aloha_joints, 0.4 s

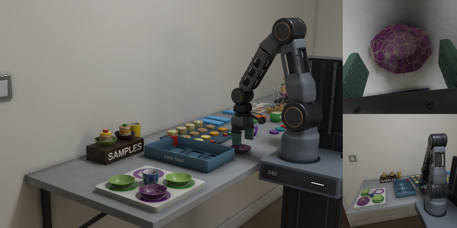R joints 99 7 142 -1 34 -8, 16 -264 62, 0 6 -100, 100 -1 0, 94. Torso joints 511. Base. Camera 1671 630 609, -77 -59 -23, -61 79 1
[1.731, 0.131, 2.476, -0.013, 0.597, -0.143, 1.00, 0.511, 0.000, 0.000, 0.000]

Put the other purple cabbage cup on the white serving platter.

[1.735, 0.218, 2.501, 0.005, 0.425, -0.163, 0.97, 0.511, 0.000, 0.000, 0.000]
